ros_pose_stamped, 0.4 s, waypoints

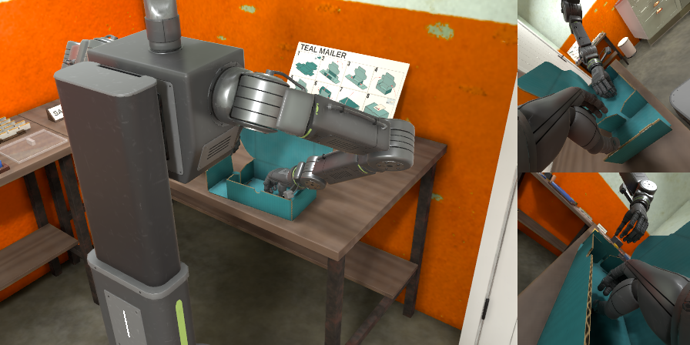R 387 -8 19, 8 33 -94, 21 92 34, 16, tips 13 27 104, 17 56 106, 3 56 106, -11 56 102, -23 58 92. L 394 169 111, 6 -13 -99, -6 99 -14, 43, tips 12 -11 104, 18 -67 106, 3 -67 105, -11 -67 102, -23 -70 92. Base. Camera -688 -762 879, 69 51 -51, 58 -81 -3
right_pose: {position: {x: 0.3869, y: -0.0084, z: 0.0193}, orientation: {x: 0.109, y: 0.979, z: 0.172, w: 0.020}}
right_gripper: {position: 0.0165}
right_thumb: {thumb_x: 0.0126, thumb_y: 0.0266, thumb_z: 0.1040}
right_index: {index_x: 0.0173, index_y: 0.0558, index_z: 0.1057}
right_middle: {middle_x: 0.0034, middle_y: 0.0556, middle_z: 0.1056}
right_ring: {ring_x: -0.0106, ring_y: 0.0561, ring_z: 0.1019}
right_little: {little_x: -0.0231, little_y: 0.0578, little_z: 0.0919}
left_pose: {position: {x: 0.3943, y: 0.1686, z: 0.1107}, orientation: {x: -0.033, y: 0.997, z: -0.069, w: 0.030}}
left_gripper: {position: 0.0434}
left_thumb: {thumb_x: 0.0122, thumb_y: -0.0112, thumb_z: 0.1043}
left_index: {index_x: 0.0178, index_y: -0.0670, index_z: 0.1056}
left_middle: {middle_x: 0.0031, middle_y: -0.0674, middle_z: 0.1054}
left_ring: {ring_x: -0.0107, ring_y: -0.0674, ring_z: 0.1025}
left_little: {little_x: -0.0233, little_y: -0.0697, little_z: 0.0921}
base: {forward: 0.0000, left: 0.0000, turn_left: 0.000}

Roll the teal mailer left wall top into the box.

right_pose: {position: {x: 0.3873, y: -0.0090, z: 0.0145}, orientation: {x: 0.109, y: 0.979, z: 0.172, w: 0.020}}
right_gripper: {position: 0.0315}
right_thumb: {thumb_x: 0.0127, thumb_y: 0.0121, thumb_z: 0.1060}
right_index: {index_x: 0.0173, index_y: 0.0562, index_z: 0.1051}
right_middle: {middle_x: 0.0034, middle_y: 0.0561, middle_z: 0.1056}
right_ring: {ring_x: -0.0106, ring_y: 0.0563, ring_z: 0.1019}
right_little: {little_x: -0.0231, little_y: 0.0579, little_z: 0.0919}
left_pose: {position: {x: 0.3932, y: 0.1799, z: 0.0966}, orientation: {x: -0.038, y: 0.995, z: -0.092, w: 0.003}}
left_gripper: {position: 0.0441}
left_thumb: {thumb_x: 0.0123, thumb_y: -0.0106, thumb_z: 0.1043}
left_index: {index_x: 0.0177, index_y: -0.0666, index_z: 0.1056}
left_middle: {middle_x: 0.0032, middle_y: -0.0669, middle_z: 0.1054}
left_ring: {ring_x: -0.0107, ring_y: -0.0670, ring_z: 0.1025}
left_little: {little_x: -0.0232, little_y: -0.0699, little_z: 0.0921}
